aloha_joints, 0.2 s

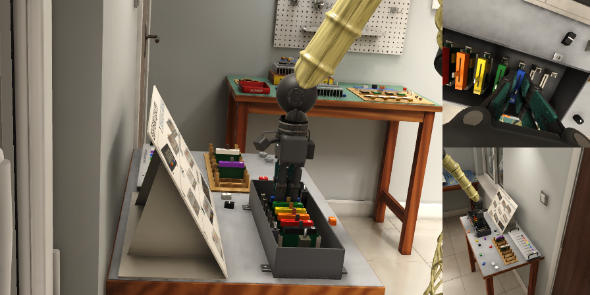R joints 134 0 -29 119 49 -27 -12, 592 -452 55, 0 0 -100, -81 -59 0, 11. Torso joints 601. Camera 1751 52 517, -83 -48 -28, -52 85 7
[2.339, 0.001, -0.503, 2.070, 0.849, -0.477, -0.210, 0.10, 0.601]

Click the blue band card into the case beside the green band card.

[2.344, -0.005, -0.507, 2.073, 0.845, -0.484, -0.205, 0.00, 0.601]
